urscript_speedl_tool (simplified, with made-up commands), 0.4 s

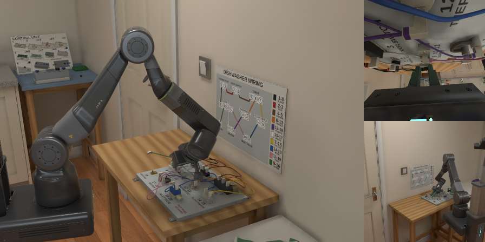R -24 671 1405, -36 63 69, -88 1 -47, 17. Base. Camera 723, 0 34 94, 100 1 0

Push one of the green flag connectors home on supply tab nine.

speedl(in_tool([-0.005, -0.001, -0.004, -0.01, -0.01, 0.01]), a=5)
rq_move(181)
set_base([0.000, 0.000, 0.000])
